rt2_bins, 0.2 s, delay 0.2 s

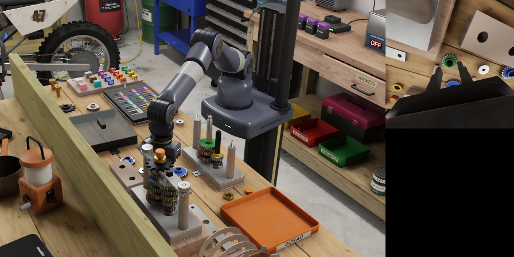R 646 255 58, -1 0 -100, 46 -89 0, 39. Base. Camera 1458 1287 959, -59 -65 -49, -75 66 3

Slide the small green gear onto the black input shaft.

0 129 129 118 128 128 129 164 128 128 128
